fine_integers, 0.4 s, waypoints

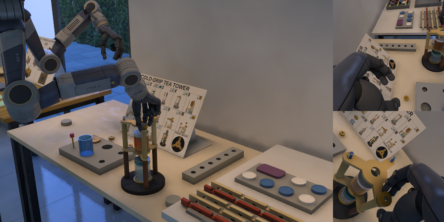R 467 -316 264, 0 -1 -100, 69 73 -1, 31, tips 15 24 124, 24 69 125, 6 70 126, -10 41 64, -22 40 59. L 463 157 396, -24 -35 -91, -82 58 0, 32, tips 15 -24 124, 24 -70 125, 6 -70 125, -10 -40 66, -21 -39 60. Base. Camera 131 -1524 772, 31 89 -35, 94 -33 -2
46690,-31596,26367,11612,29162,-110,3087,1511,2373,12418,2374,6915,12516,567,7005,12577,-955,4060,6446,-2151,3955,5851,46295,15719,39624,12603,-24327,2822,3164,1475,-2351,12425,2362,-7020,12546,607,-7010,12474,-983,-4008,6590,-2115,-3881,5969,0,0,0

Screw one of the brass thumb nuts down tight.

46811,-31368,26440,3228,31195,11,3048,1496,2425,12414,2381,6876,12516,566,6944,12567,-956,4062,6555,-2132,3955,5872,46349,15749,39595,12595,-24317,2829,3192,1478,-2356,12426,2369,-7100,12543,607,-6952,12472,-991,-4034,6539,-2089,-3876,5972,-6,0,2
